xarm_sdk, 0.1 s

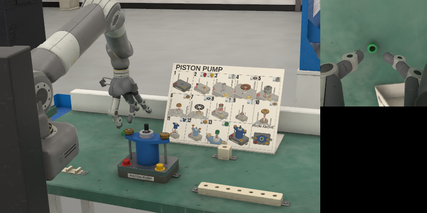R 753 -17 63, 0 0 -100, 94 -35 0, 40, tips 0 -33 176, 30 119 162, 0 30 178, -30 119 162. Base. Camera -1073 -658 745, 92 25 -31, 25 -97 -4
arm.set_servo_cartesian([753.3, -17.3, 62.8, -180.0, 0.2, 69.8])
arm.set_gripper_position(222)
arm.move_thumb(0.0, -33.0, 175.9)
arm.move_index(30.3, 118.7, 162.2)
arm.move_middle(0.0, 30.1, 178.2)
arm.move_ring(-30.3, 118.6, 162.3)
base.move(0.0, 0.0, 0.0)

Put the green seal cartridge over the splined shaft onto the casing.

arm.set_servo_cartesian([752.5, -16.2, 52.7, -180.1, 0.1, 69.8])
arm.set_gripper_position(224)
arm.move_thumb(0.0, -33.9, 175.8)
arm.move_index(30.3, 124.3, 156.6)
arm.move_middle(0.0, 30.0, 178.1)
arm.move_ring(-30.3, 124.3, 156.5)
